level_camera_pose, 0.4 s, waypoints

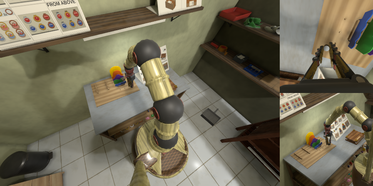R -90 804 600, 0 100 0, -71 0 70, 19. Base. Camera 873, 0 85 53, 100 0 0
R478701400500600500429500570019 B500500500

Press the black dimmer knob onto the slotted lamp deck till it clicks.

R495691399500600500433500574000
